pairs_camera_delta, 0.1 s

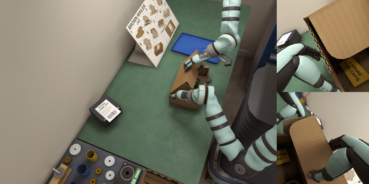R 262 -110 1066, -12 49 86, -99 5 -17, 51, tips 13 10 105, 17 76 105, 3 70 105. L 218 30 1068, 25 27 93, 93 19 -30, 78, tips 12 6 105, 18 -84 106, 3 -85 105. Base. Camera 996, -13 -58 -81

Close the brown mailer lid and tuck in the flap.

R: position x=+3 y=+4 z=+5 rotation rx=+1.0 ry=-1.9 rz=+0.0 grip=-18 thumb thumb_x=-2 thumb_y=+9 thumb_z=-1 index index_x=+1 index_y=-7 index_z=+0 middle middle_x=+0 middle_y=-1 middle_z=+0 | L: position x=+1 y=+1 z=+3 grip=-1 thumb thumb_x=+0 thumb_y=+0 thumb_z=+0 index index_x=+0 index_y=-1 index_z=+0 middle middle_x=+0 middle_y=+0 middle_z=+0 | base forward=+0 left=+0 turn_left=+0.0
